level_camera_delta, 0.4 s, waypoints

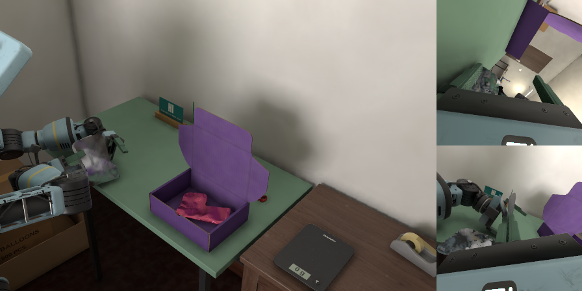R -433 864 1184, 67 -4 74, 58 -59 -56, 2. L -314 934 1237, 61 21 -76, 32 -95 0, 109. Base. Camera 1000, 3 56 83, 100 -5 0

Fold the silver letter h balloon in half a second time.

R477523520478500476502 L500501500500500500501
